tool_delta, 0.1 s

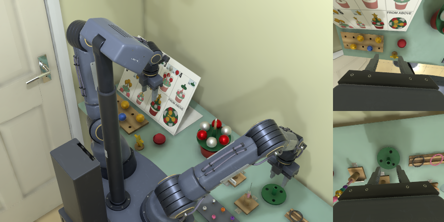R 457 1392 1043, 0 100 0, 64 0 -77, 45. L -53 1247 1371, -5 100 7, 64 8 -76, 55. Base. Camera 1497, 1 70 71, 100 -2 0

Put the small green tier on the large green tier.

R500500500 L483447494498499499500 B500500500
